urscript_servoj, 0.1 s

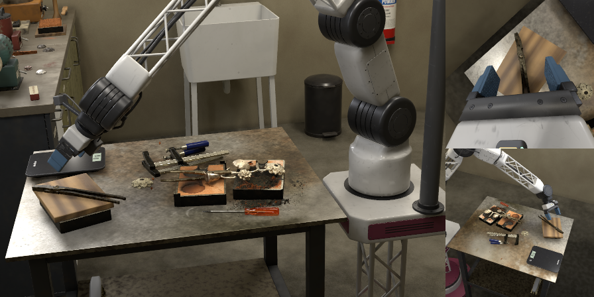R joints -23 23 9 97 123 -39 95, 926 277 147, 58 -33 -75, -50 -87 0, 85. Camera 768 1829 752, -13 -92 -37, -99 16 -5
servoj([-0.4013, 0.3962, 0.1492, 1.6967, 2.1399, -0.6738, 1.6636])
rq_move(26)

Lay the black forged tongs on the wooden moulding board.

servoj([-0.4144, 0.3670, 0.1359, 1.7054, 2.1749, -0.7003, 1.6287])
rq_move(10)
